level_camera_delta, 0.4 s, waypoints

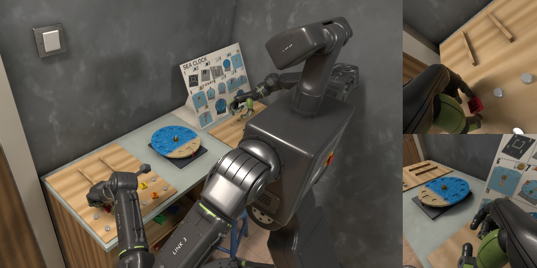R 226 768 1134, -23 77 -60, -96 -9 26, 13, tips 17 27 107, 17 67 108, 6 43 74, -10 40 66, -21 39 60. L -222 840 672, 0 100 1, 79 0 -61, 19, tips 15 -23 124, 15 -71 126, 7 -44 74, -10 -40 66, -22 -39 59. Base. Camera 864, 6 61 79, 100 -9 0

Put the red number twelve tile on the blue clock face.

R500500500500500500501t500500500i501500500m499500500r500500500l500500500 L500500500500500500488t499492500i500511500r500500500l500500500 B500500500
